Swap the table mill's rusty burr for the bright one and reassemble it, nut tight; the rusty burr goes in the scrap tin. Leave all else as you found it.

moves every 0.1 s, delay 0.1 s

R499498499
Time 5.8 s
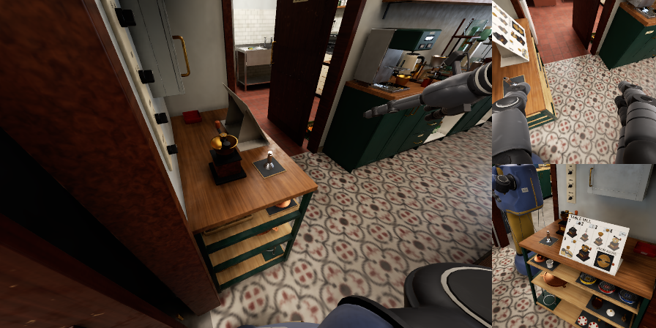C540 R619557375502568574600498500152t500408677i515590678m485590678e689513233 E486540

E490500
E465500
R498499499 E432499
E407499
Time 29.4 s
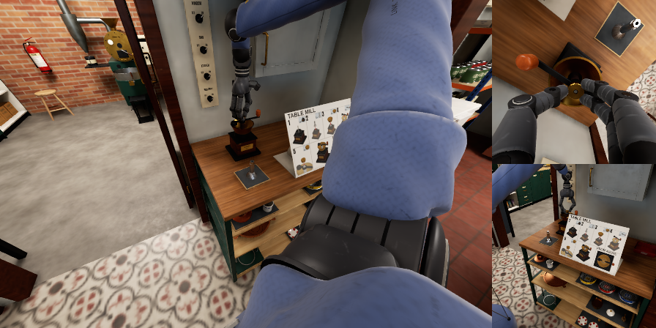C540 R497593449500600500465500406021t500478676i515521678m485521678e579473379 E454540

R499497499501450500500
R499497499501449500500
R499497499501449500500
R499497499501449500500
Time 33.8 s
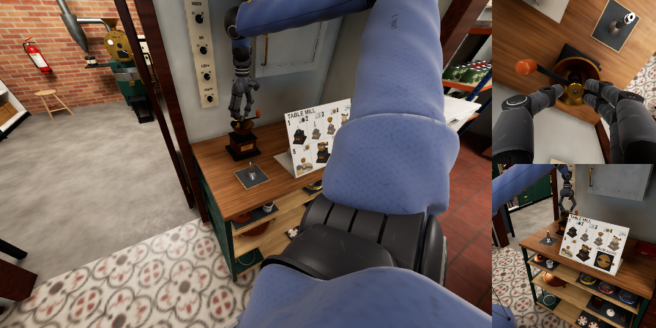C540 R497592449500600500426500433038t500469677i515529678m485529678e586485385 E454540

R501499498499549500500e504516508
R499499497500548500500
R500499497500548500500
R500498497499548500500
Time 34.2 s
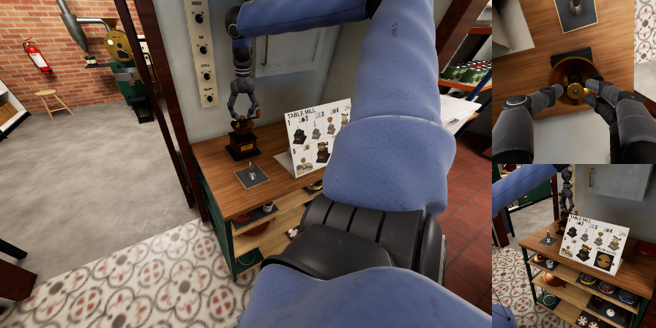C540 R497592449500600500400500500038t500469677i515529678m485529678e588490387 E454540

R500498497499547500500
R499498497500546500500e497500501
R499498498500545500500
R499498498500545500500
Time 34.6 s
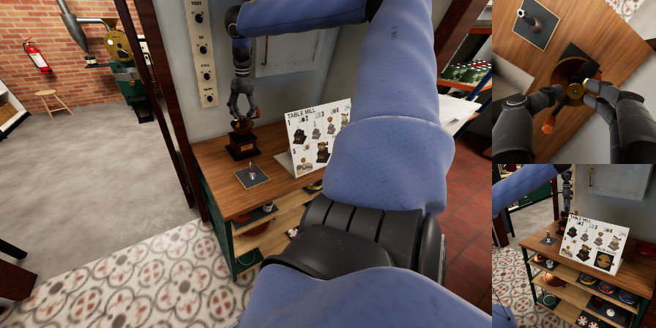C540 R497592448500600500424500565038t500469677i515529678m485529678e588490388 E454540

R500499498499547500500
R500499498499548500500
R499499498500545500500
R499498498500528500500
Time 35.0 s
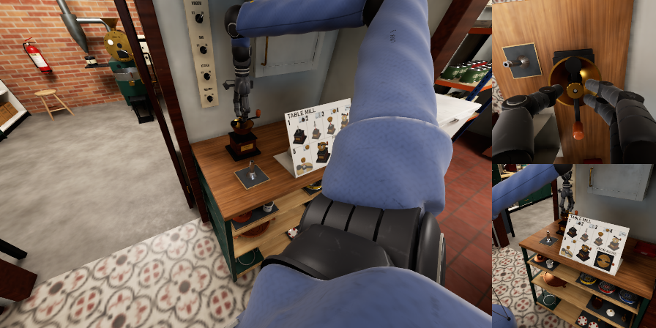C540 R497592448500600500484500599038t500469677i515529678m485529678e589493389 E454540

hold
hold
hold
hold
R500500498t500509500i500492500m500491500e499500501
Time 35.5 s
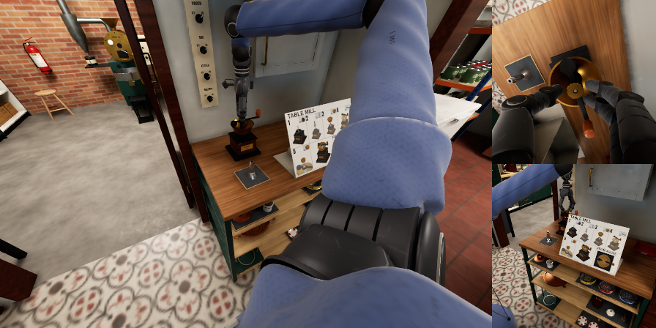C540 R497592448500600500492500600038t500469677i515529678m485529678e589493389 E454540

R500501498t500513500i500488500m500488500e498496499
R499500498t500502500i500499500m500498500
R500499498t500504498i500497499m500496498
Rt500509496i500494498m500492497
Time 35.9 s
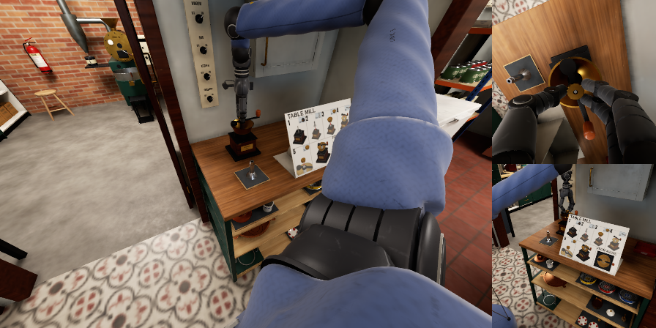C540 R496593448500600500492500600026t500475677i515524678m485523679e588492389 E454540

Rt500510496i500492497
Ri500493498
R500498498500499500500t500510497i500493498m500492498
R500498498500491500500
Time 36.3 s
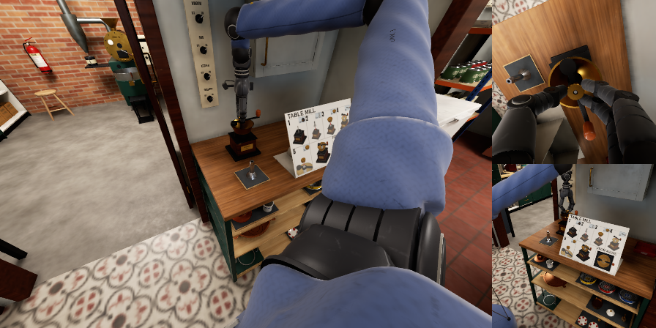C540 R497593448500600500491500600022t500478676i515522677m485521678e588492389 E454540

R500498498501480500500
R500498498501467500500i500492498
R501498499500457500500t500510496m500491497
R501498499500452500500t500512496i500491497m500490497
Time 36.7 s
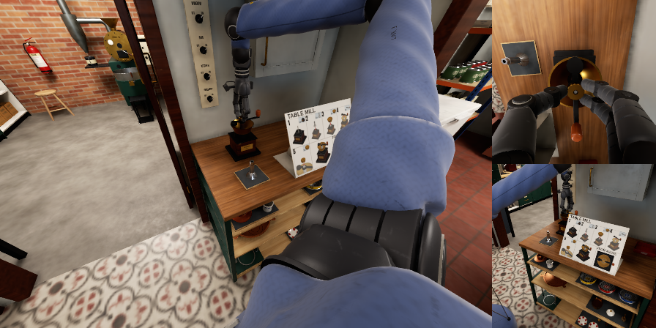C540 R497593448500600500447500585021t500478676i515522678m485521678e587489387 E454540

R500498499501451500500t500513495i500490496m500489496
R500497499501451500500
R500497499500451500500i500490497
R500497499500452500500e495494498
